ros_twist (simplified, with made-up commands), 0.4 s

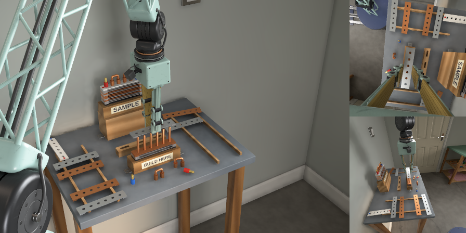R 554 -544 963, 0 0 -100, 100 0 0, 31. Base. Camera -597 18 1795, 74 -41 -53, -49 -87 -1

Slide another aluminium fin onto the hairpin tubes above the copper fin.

twist: {linear: {x: 0.000, y: -0.002, z: -0.009}, angular: {x: 0.02, y: 0.00, z: 0.00}}
gripper: {position: 0.022}
cmd_vel: {linear: {x: 0.000, y: 0.000}, angular: {z: 0.000}}
